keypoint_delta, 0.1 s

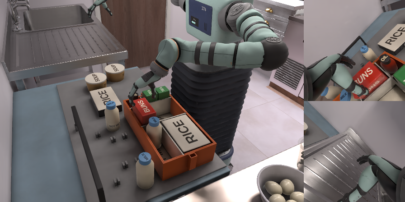R -295 400 1388, 0 100 -1, -94 0 -34, 81, tips 13 -22 96, 18 101 97, 3 101 98. L -29 484 681, -1 100 4, 91 -1 42, 69, tips 13 2 104, 18 -81 105, 3 -79 105. Base. Camera 649, 0 59 81, 100 0 0

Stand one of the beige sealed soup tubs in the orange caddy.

R500500500500500500500500500t500501501i500500499m500500500 L500500500511501505490501495t500527488i500473487m500475491 B500500500
